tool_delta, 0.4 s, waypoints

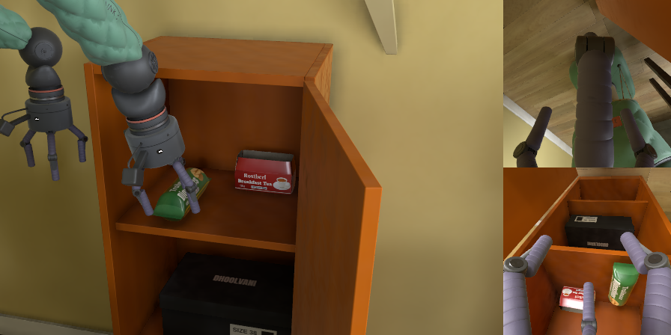R -123 389 799, 22 96 15, -93 25 -28, 84. L -392 410 985, 0 100 0, 97 0 -22, 102. Camera 521, 0 38 93, 100 -1 0

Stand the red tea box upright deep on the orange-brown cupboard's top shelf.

R441472513524484446490 L500500500500500500500
